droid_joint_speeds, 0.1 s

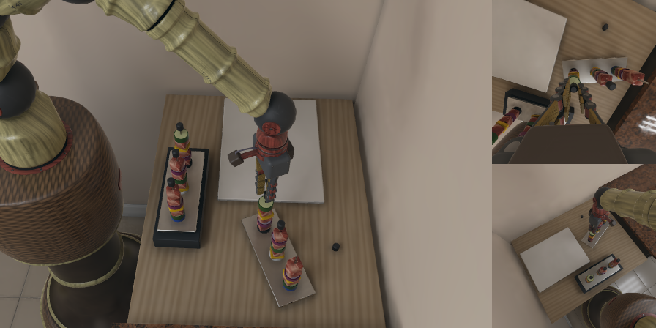R joints 18 11 45 78 0 45 -32, 582 -181 192, 0 0 -100, 23 -97 0, 15. Torso joints 352. Base. Camera 439 -770 1138, 9 58 -81, 99 -13 1

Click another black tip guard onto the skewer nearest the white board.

[0.00, 0.06, 0.02, -0.02, 0.00, -0.06, 0.00, 0.94, 0.000, 0.000, 0.000, 0.00]
